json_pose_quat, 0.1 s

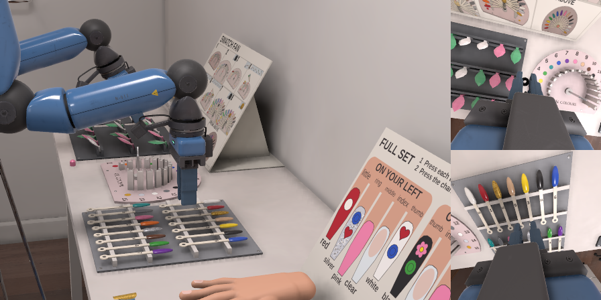R 444 -278 77, 0 -1 -100, -1 -100 1, 20. L 429 210 106, 42 1 -91, 2 -100 -1, 16. Base. Camera 148 -1572 594, 26 92 -31, 96 -27 1
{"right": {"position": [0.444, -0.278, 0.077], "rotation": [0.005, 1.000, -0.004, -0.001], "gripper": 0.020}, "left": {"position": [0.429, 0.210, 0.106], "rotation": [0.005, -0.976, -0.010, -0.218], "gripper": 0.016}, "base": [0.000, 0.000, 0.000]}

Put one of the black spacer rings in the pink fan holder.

{"right": {"position": [0.461, -0.226, 0.063], "rotation": [0.001, 1.000, -0.004, 0.001]}, "left": {"position": [0.420, 0.147, 0.106], "rotation": [-0.004, -0.976, 0.010, -0.220], "gripper": 0.000}}
